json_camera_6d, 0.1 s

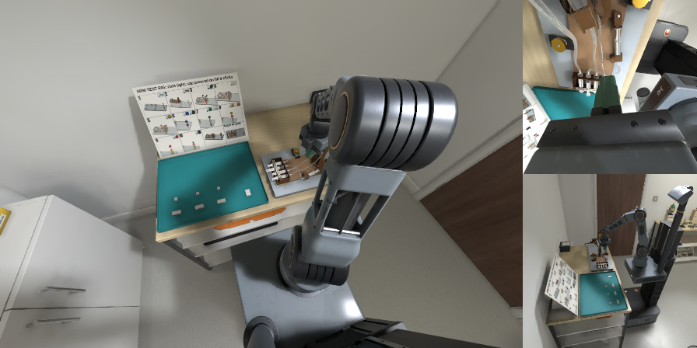R 179 -76 681, 1 57 82, 59 66 -46, 0. Base. Camera 682, 0 -57 -82
{"arm": {"position": [0.179, -0.076, 0.681], "rotation": [0.805, -0.493, 0.331, 0.593, 0.661, -0.460], "gripper": 0.000}, "base": [0.000, 0.000, 0.000]}

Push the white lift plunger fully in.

{"arm": {"position": [0.124, -0.060, 0.709], "rotation": [0.916, -0.330, 0.228, 0.401, 0.755, -0.519], "gripper": 0.000}, "base": [0.000, 0.000, 0.000]}
